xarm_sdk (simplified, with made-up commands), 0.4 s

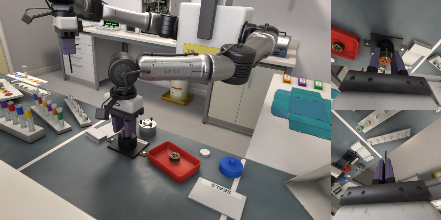R 602 -270 239, 0 0 -100, -44 -90 0, 3. L 664 11 75, 0 1 -100, 3 -100 -1, 29. Base. Camera 1070 363 414, -78 -43 -46, -51 86 6
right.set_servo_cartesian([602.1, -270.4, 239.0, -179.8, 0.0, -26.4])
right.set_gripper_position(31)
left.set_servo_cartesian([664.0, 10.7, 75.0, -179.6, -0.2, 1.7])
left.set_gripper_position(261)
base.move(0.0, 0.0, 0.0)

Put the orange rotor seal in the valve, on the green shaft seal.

right.set_servo_cartesian([602.1, -270.4, 239.1, -179.8, 0.0, -26.4])
right.set_gripper_position(0)
left.set_servo_cartesian([664.2, 10.5, 69.8, -179.6, -0.2, 1.7])
left.set_gripper_position(2)
base.move(0.0, 0.1, 0.0)
